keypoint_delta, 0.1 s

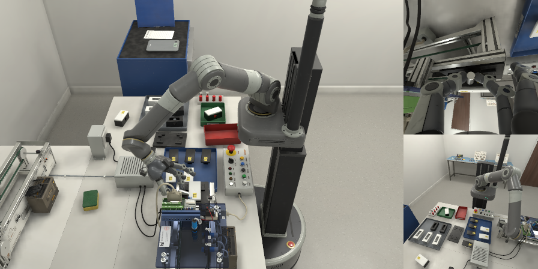R -101 1080 946, 60 76 -23, 35 0 93, 13, tips 0 -19 175, 30 95 176, 0 17 178, -30 95 176. Base. Camera 1256, 0 64 77, 100 0 0

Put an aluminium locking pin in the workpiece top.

R498500491512500526499500503t500512495i500501500m500481492r500500500 B500500500
